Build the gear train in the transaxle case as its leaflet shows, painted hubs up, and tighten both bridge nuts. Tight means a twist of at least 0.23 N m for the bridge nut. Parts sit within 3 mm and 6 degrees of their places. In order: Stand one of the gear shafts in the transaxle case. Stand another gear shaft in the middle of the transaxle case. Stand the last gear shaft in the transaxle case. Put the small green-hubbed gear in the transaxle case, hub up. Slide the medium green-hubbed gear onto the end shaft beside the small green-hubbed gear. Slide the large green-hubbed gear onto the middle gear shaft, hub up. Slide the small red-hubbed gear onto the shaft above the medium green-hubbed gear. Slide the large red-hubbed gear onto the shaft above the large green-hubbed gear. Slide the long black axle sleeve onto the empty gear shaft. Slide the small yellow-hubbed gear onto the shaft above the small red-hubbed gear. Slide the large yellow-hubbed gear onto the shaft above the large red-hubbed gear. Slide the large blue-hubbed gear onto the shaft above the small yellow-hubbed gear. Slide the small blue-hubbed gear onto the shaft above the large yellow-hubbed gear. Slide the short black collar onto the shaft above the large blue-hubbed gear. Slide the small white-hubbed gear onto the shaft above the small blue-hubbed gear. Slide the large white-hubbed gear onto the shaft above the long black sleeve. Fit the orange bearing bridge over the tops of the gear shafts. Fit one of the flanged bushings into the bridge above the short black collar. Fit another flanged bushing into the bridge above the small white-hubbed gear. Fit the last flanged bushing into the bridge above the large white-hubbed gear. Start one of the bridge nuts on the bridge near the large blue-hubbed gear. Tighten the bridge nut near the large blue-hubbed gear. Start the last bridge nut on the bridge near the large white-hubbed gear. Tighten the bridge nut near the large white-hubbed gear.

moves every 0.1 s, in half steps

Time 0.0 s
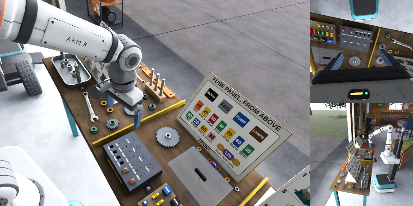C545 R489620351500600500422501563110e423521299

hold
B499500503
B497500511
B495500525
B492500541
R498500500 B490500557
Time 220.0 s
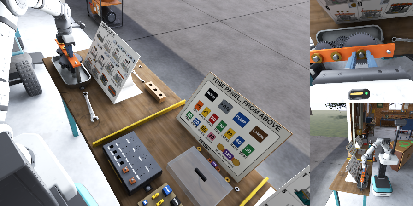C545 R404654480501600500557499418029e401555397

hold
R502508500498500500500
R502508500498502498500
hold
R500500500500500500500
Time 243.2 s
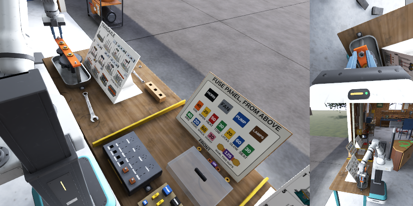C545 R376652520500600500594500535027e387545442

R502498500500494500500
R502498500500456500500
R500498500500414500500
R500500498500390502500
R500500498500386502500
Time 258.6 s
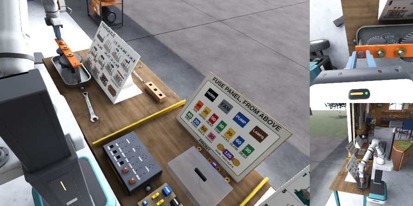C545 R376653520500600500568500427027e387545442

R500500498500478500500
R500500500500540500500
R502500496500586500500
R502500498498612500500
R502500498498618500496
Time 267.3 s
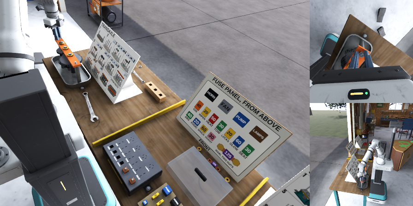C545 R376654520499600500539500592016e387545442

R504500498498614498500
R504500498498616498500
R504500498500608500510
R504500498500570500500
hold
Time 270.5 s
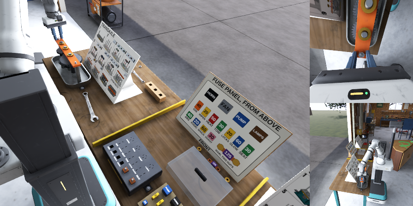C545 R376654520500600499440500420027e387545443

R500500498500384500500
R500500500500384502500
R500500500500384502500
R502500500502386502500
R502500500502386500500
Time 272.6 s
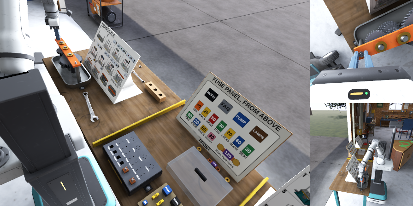C545 R376654520500600500520500402016e387545443

R502500498498616498500
R502500498498616498500
R502500498498616500500
R502500498498616500500
R502500498498614500500
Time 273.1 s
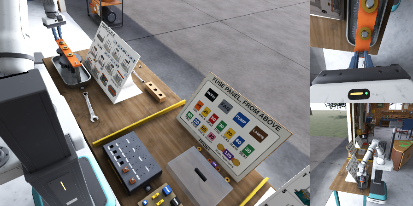C545 R376654520500600500427500432016e387545443

R502500498498614500500
R502500498498616500500
R502500498498616500500
R502500498498614500500
R502500498498614500500
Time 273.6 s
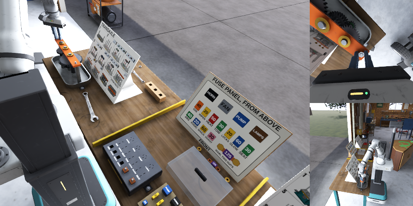C545 R376654520500600500403500525016e387545443

R502500498498616500500
R502500498498616500500
R502500498498616500500
R502500498498614500500
R502500498498614500500
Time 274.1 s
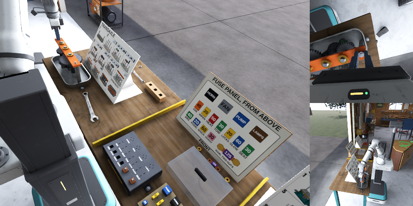C545 R376654520499600500469500595016e387545443

R502500498498616498500
R502500498498610498500
R502500498498584498500
R502500498498556500500
R502500498498538500500
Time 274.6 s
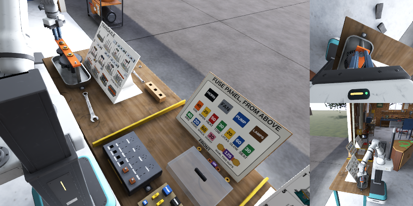C545 R376654520500600500547500588016e387545443

R502500498500534500500
R502500498500534500500
R502500498500536500500
R502500498498536498500
R502500498498534498500
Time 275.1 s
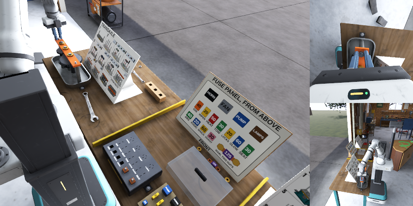C545 R376654520499600500571500570016e387545443

R502500498500522500500
R502500498500510500500
hold
hold
R502500498500502500510
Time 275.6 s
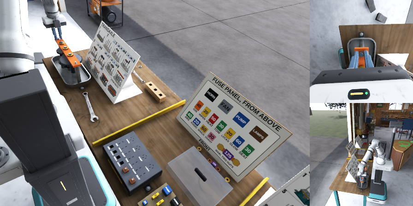C545 R376654520499600500578500563016e387545443

hold
hold
hold
hold
hold
R507478505500498500500
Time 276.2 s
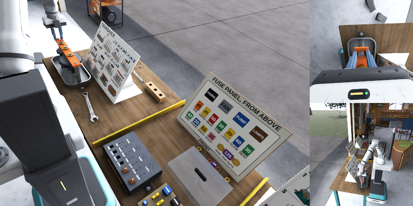C545 R376654519499600500578500562026e387545443

R518460516500496500504
R549450539500488500500
R578458561500478500500
R600466581500470500500
R608472584500464500500
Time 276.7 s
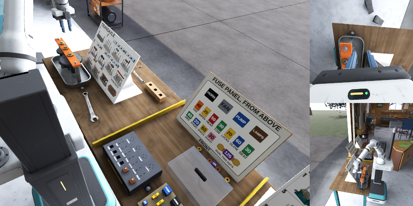C545 R390644531499600500569501573030e394548446

R612474580500458500500
R615476575502454500500
R620476567502452500500
R626476558502450500500
R632476543502446500500
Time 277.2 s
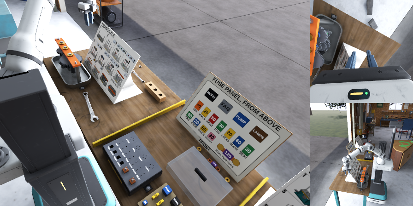C545 R420637548499600500535501594030e408562458

R634480531502446498500
R636498512502446498500
R633524497500446500500
R626550479500448500500
R619566468500452500500
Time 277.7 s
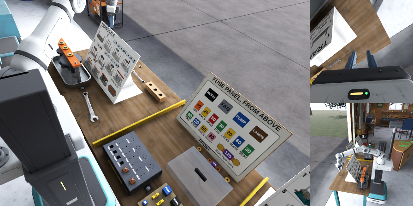C545 R454640550499600500489500599030e425575463

R612572457502456500500
R609574451502458500500
R604576446502460498500
R600578440500464498500
R595580437500466498500
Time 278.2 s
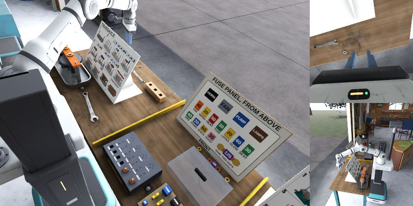C545 R480659537500600500454500589030e439577458

R595582437500470500500
R589584437500474500500
R578586443500480500500
R550576462500488498500
R526560481500494498500
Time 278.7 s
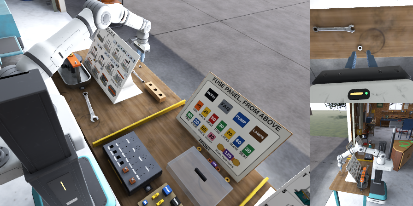C545 R501680523499600500437500578030e451584454

R507532495
R502512498
hold
hold
hold
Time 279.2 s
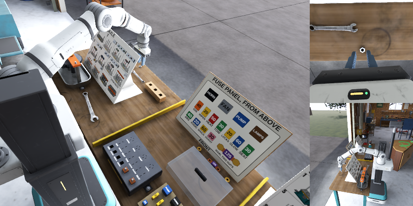C545 R502684522500600500436500577030e452586455

R496514502500502500500
R495528505502504500500
R495538505
R498532502
R500520500
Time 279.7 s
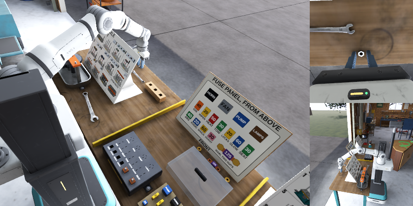C545 R501691523500600500438500578030e452590456

R500508500
hold
R500500500500500500470
R500498500
hold
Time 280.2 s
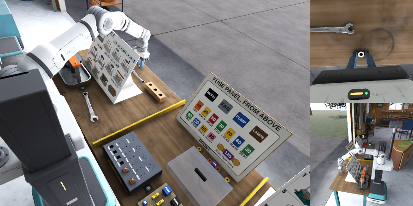C545 R501692523500600500438500578020e452590456

hold
hold
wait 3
R500476500
R498448498
R489406491500492500500
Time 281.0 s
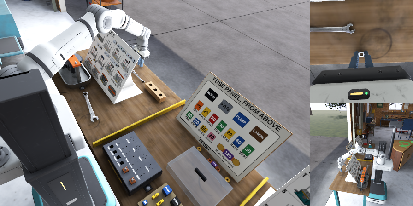C545 R501687523500600501438500578016e452587455

R476382483498484500500
R467364478500476500500
R461362472500468502500
R454364467500458502500
R447368464498450500500
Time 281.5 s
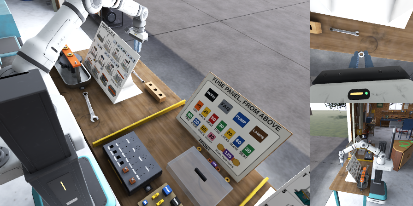C545 R492655517500600501421499562016e443563445

R443372460498440500500
R441374457498432500500
R439378457498426500500
R437388457500420500500
R436422455500414502500
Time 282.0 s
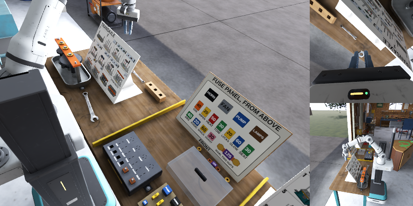C545 R477624507501600501400500507016e430542430

R436460453498410502500
R436488453498406500500
R434500455500404500500
R434510455500404500500
R436516455500404500500
